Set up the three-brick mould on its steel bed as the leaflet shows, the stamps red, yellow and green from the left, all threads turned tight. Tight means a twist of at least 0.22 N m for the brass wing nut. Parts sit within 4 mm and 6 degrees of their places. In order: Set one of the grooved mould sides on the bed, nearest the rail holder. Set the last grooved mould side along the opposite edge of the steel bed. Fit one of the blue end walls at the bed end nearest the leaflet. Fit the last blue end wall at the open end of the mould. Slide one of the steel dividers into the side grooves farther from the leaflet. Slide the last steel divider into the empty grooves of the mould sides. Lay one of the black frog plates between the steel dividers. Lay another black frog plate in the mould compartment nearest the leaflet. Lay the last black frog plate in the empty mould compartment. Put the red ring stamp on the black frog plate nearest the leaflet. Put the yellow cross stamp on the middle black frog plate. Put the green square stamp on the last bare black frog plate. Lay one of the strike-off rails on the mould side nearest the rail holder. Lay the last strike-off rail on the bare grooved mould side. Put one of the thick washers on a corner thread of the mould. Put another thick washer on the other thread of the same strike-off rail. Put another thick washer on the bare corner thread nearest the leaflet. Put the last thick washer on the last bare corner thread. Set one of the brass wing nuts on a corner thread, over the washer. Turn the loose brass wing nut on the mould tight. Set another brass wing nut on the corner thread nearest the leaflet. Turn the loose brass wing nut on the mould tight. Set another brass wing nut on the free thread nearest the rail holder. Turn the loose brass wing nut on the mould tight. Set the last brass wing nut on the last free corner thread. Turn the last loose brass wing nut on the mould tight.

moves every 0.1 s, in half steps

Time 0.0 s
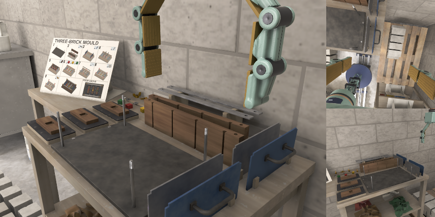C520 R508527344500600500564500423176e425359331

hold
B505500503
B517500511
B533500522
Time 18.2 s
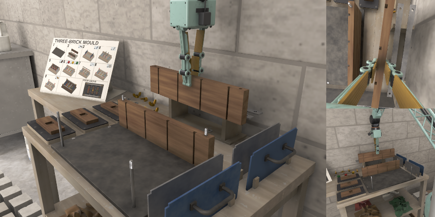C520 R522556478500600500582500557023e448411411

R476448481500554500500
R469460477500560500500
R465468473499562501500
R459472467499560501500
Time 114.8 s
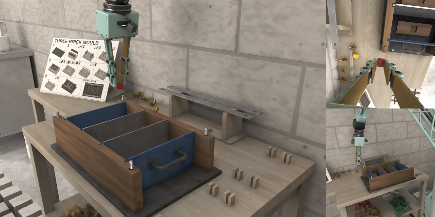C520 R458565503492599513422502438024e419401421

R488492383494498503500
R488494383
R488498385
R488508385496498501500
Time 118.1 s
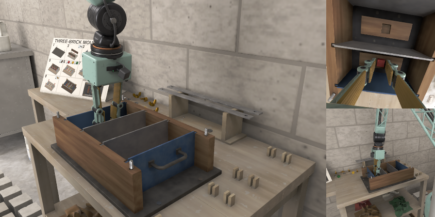C520 R455592460491599510424500435034e430401413

R500458500
R500430500
R501408499
R501392499
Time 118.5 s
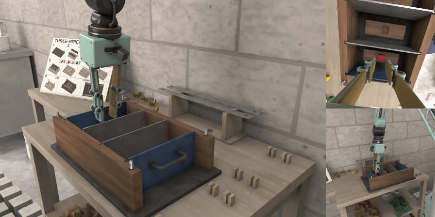C520 R455576460492599511424501436034e424393405

R501388504
R503386511
R510406533497502500500
R522436565494506500500
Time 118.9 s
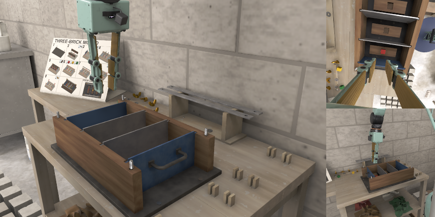C520 R456555464493599510423501436034e413384394

R530476594493508499500
R536510605493508499500
R536530605496508499503
R536544608497506497500
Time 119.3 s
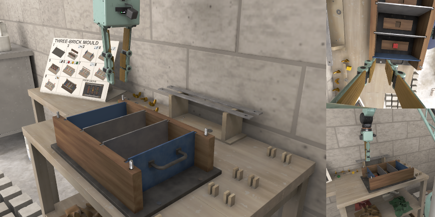C520 R462556482493600505420498441034e417391407

R533548605499506496500
R532550604501506496500
R533550602501506496500
R533550602501506496500
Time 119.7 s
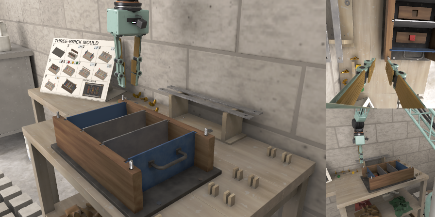C520 R469566505495600502417497444037e423405424

R532552604501506496500
R533554602503506494500
R532558598503506494503
R529564595501506493500
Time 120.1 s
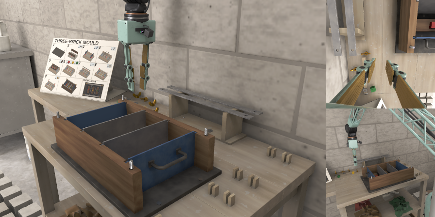C520 R476576525497600500415497448040e428422440

R529574584500506494500
R522580568500506494500
R514572545503506494500
R507554524
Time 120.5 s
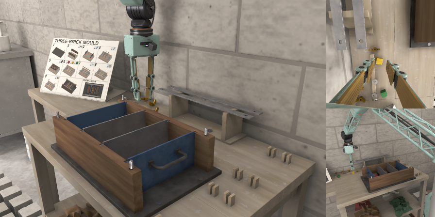C520 R479591537499600498413498452040e432439453

R501530507
R501514501
hold
R500502500
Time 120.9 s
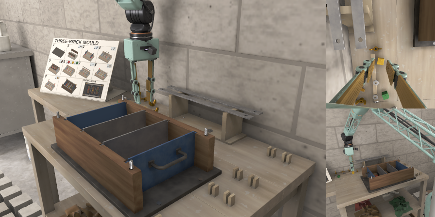C520 R480593538500600500413500452040e432441454

R500502500500500500500
hold
R500500500
R499504499
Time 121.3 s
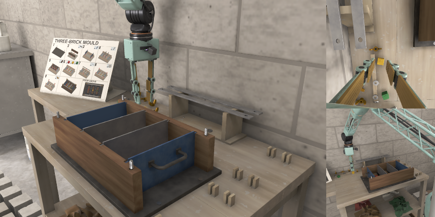C520 R480593538500600500413500452040e432441454

R499514501
R499526501500502500500
R500534503
R500534500
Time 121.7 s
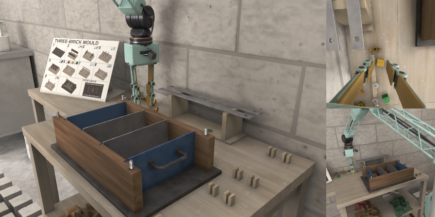C520 R479599538500600500412500452040e432444455

R500528500
R500516500
R500506500
hold
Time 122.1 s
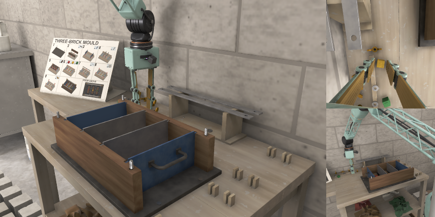C520 R479602538500600500412500452040e433446456

R500500500500500500475
hold
hold
hold
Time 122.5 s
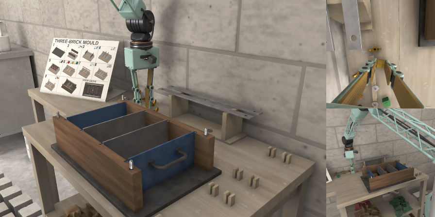C520 R479602538500600500412500452025e433446456

hold
hold
R500498500
R500488500
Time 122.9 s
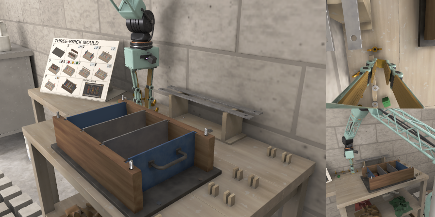C520 R479602538500600500412500452024e433446456

R500472500
R500444500
R499420499
R500400494
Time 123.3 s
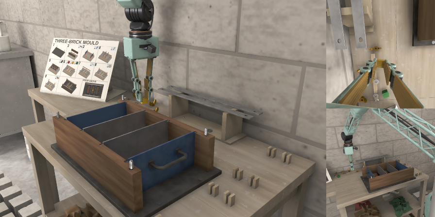C520 R479592538500600500412500452024e431440453

R499396487
R498404460499498501500
R493418433499494501500
R494440411499492501500
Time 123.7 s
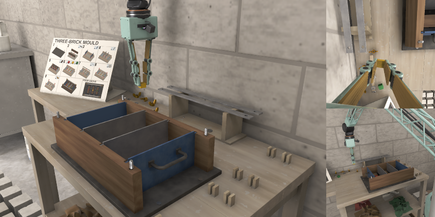C520 R479570528501600501413501450024e428425443

R491460397497494503500
R491480391496496501500
R491490388496496501500
R490496387496494501500
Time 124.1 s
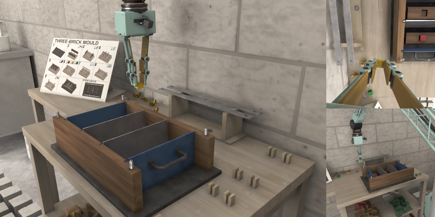C520 R477566506501600502415502447024e425410429

R491498385496494501500
R491498385494494503500
R490498387494494503500
R491498385496494501500
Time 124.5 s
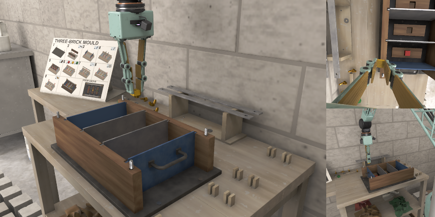C520 R475566486500600502417501444024e424400416

R491498385496494501500
R491500385
R490504387496496501500
R491512388496494501500
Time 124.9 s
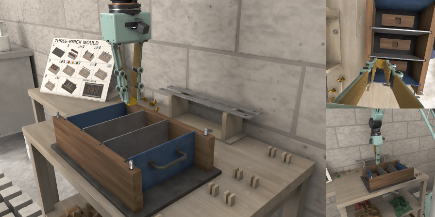C520 R473566459500600502420501441024e423392403

R491524391496494501500
R492548404496494501500
R494568419494492500500
R498582449
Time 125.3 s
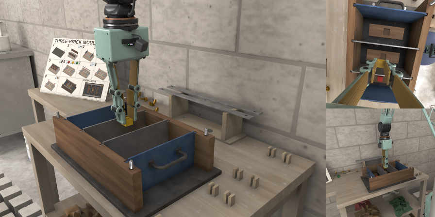C520 R472576441500600501423500437024e427390396

R497584475
R499568493
R499544499
R500518500
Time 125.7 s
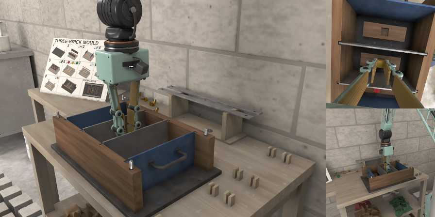C520 R472588439500600499423499436024e435398403

hold
hold
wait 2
R500504500
R500508500
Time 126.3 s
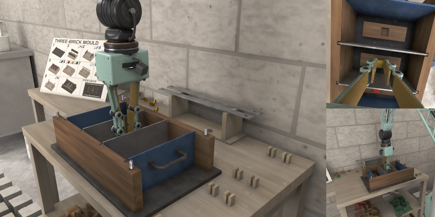C520 R472589439500600499423500436024e435398403

R501510501
R501510501
R500510500
R500510500
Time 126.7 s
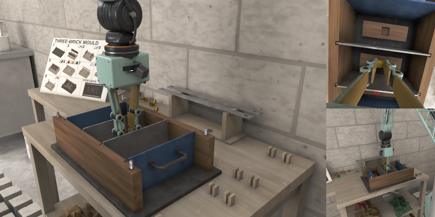C520 R472591439500600499423499436024e436400405

R499510499
R500510500
hold
hold
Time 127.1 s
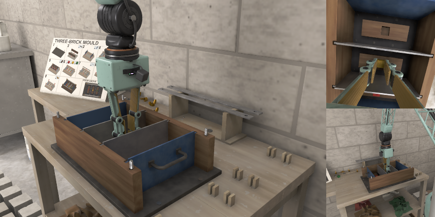C520 R472593439500600499423499436024e437401406

R500500500500500500510
hold
hold
hold
R500498500
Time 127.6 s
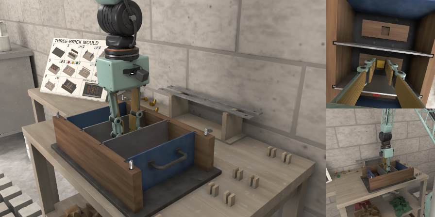C520 R472593439500600499423499436034e437401406

R500488500
R500472500
R500442500
R500416500
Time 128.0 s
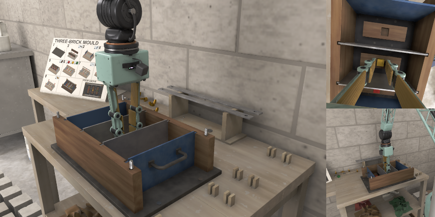C520 R472587439500600500423500436034e434397402

R500396500
R500390503500496500500
R496396521499482501500
R493410544499466501500
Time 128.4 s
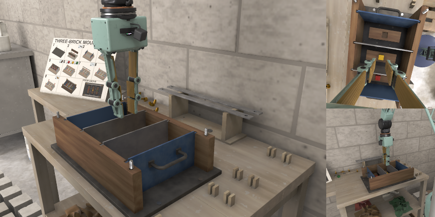C520 R472565440501600500426501433034e422386391

R489442578499452501500
R486470600499446501500
R483498617500450503500
R483514617501456501500
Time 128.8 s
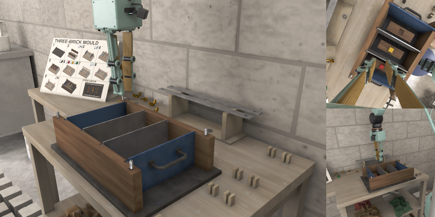C520 R469557459500600499453499412034e417387397

R483522614501458501500
R481526614503458500503
R481530617504456501500
R482530616504456501500
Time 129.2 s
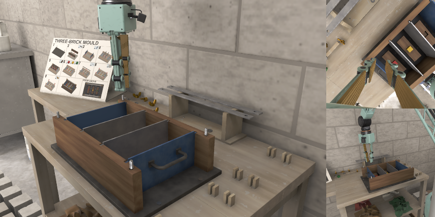C520 R465562482500600498481498402036e418395413

R483528614504456501500
R483530614506456500500
R481530614506456500500
R482530616506456500500
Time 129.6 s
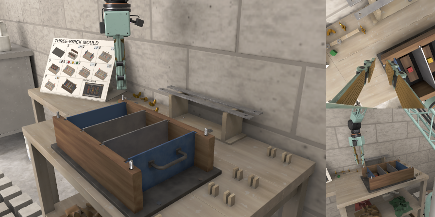C520 R462567505499600498512498401037e418406429

R482528616504456499500
R483528614504456499500
R482530616506456500500
R482532613506458500500
